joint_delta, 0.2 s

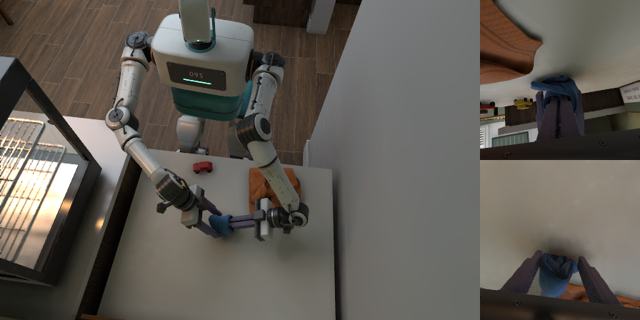R joints 82 -4 -81 50 -84 67 -54, 557 162 761, 2 51 -86, -97 -19 -14, 70. L joints 102 -3 138 74 101 101 -147, 555 192 772, 17 -88 -44, 98 17 4, 4. Torso joints 194. Base. Camera 888 299 1829, -49 -9 -87, -21 98 1

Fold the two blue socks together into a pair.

R500497501495501501497488 L500500500500500500501496 B500500500
